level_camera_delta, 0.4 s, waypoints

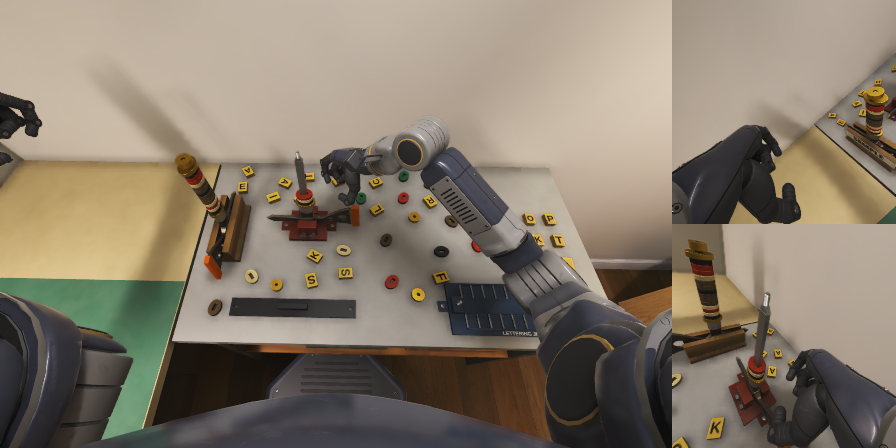R -4 511 375, -30 93 -20, -55 0 84, 24, tips 16 20 106, 17 74 108, 6 43 73, -10 40 62, -22 39 58. L -491 335 328, 9 100 -2, -19 0 -98, 26, tips 16 -19 107, 16 -75 108, 6 -44 74, -10 -40 66, -21 -39 59. Base. Head 1 60. Camera 1413, 0 87 50, 100 0 0

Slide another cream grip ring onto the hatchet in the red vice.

R531514487504450497501t499500500i500500500m500500500r500500504l500500501 L500500500500500500499t500500501i500500500m500500500r500500500l500500500 B500500500
